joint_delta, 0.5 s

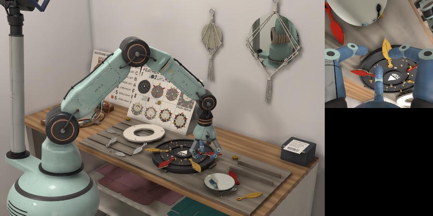R joints 36 36 91 7 46 -146, 422 -324 104, -1 0 -100, -27 96 0, 43, tips 0 -33 138, 24 14 131, -24 14 132. Torso joints 259. Base. Camera -853 -1163 950, 71 59 -38, 63 -77 -2

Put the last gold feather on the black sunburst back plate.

R612634253507624631501t500502494i503502501m498502501 B500500500
